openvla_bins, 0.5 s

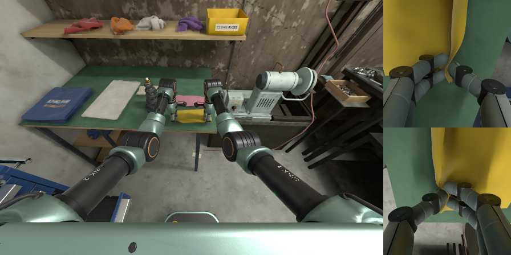R 94 -50 786, -1 61 79, -3 -79 61, 0, tips 0 -8 146, 12 3 148, -12 5 147. L -108 -51 787, 1 61 79, 2 79 -61, 0, tips 0 8 147, 12 -7 148, -12 -8 147. Base. Head 0 52. Camera 1386, 0 -62 -79

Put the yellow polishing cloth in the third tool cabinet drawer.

127 117 119 139 123 132 0 128 128 128 128 128 128 128 128 128 128 118 119 140 129 125 0 128 128 128 128 128 128 128 128 128 128 128 128 128 128
